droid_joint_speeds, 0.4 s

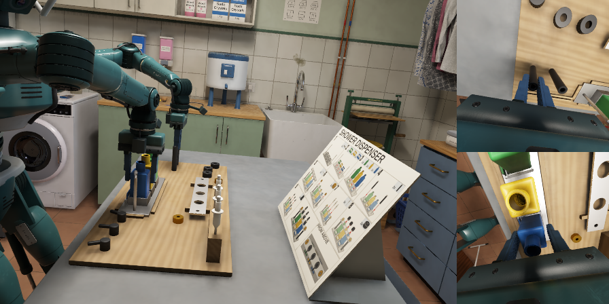R joints 101 26 -110 107 -84 73 -12, 410 -71 91, -1 -1 -100, 100 0 -1, 55. L joints 107 55 -119 100 -83 73 39, 466 295 92, 0 0 -100, -4 -100 0, 17. Torso joints 422. Base. Camera 590 -981 426, 5 96 -26, 99 -2 10

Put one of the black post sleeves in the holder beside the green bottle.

[0.03, 0.01, 0.02, 0.01, 0.03, 0.03, -0.01, 0.50, 0.30, -0.01, 0.07, 0.06, 0.20, 0.28, 0.04, 1.00, 0.001, 0.000, 0.000, 0.000]
